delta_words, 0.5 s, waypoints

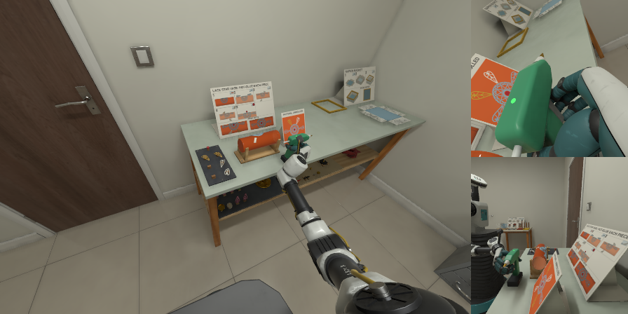R 319 496 638, -18 34 92, 98 3 18, 50, tips 15 8 124, 21 74 126, 4 74 125, -13 71 122, -28 71 109. Base. Camera 594, 2 68 74, 100 -3 0

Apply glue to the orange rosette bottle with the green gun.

R left 19 up 38 near 9 tipnear 2 ccw 5 tipleft 2 close 15t500506500i500497500m500499499r500498500l500501500 B500500500
